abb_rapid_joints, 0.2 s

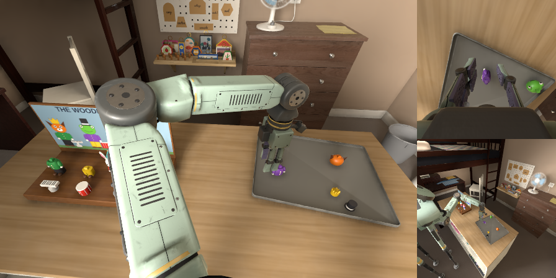R joints -36 109 92 105 72 84 7, 687 -145 869, -1 1 -100, 97 26 0, 42. Torso joints 615. Base. Head 5 42. Camera 240 7 1351, 74 6 -67, 9 -100 0
MoveAbsJ [-36.2,108.6,92.0,105.4,72.4,83.8,6.9], vmax, fine, tool0;
g_MoveTo 42.2;
Set_torso [614.5];
Set_base [0.0,0.0,0.0];
Set_head [4.9,42.0];

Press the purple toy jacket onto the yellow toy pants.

MoveAbsJ [-29.7,107.8,93.7,100.9,73.2,83.1,3.7], vmax, fine, tool0;
Set_base [0.0,-0.1,0.0];
Set_head [5.0,42.0];
